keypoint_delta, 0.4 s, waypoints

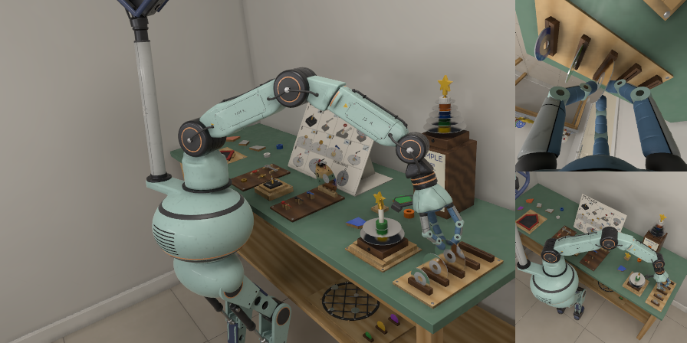R 378 664 964, 20 92 -34, 86 0 52, 15, tips 0 -15 147, 14 8 147, -14 8 147. Base. Camera 742, -6 39 92, 99 15 0

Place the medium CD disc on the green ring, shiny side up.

R501500499511500510485500494t500508500i492495500m506496500 B500500500
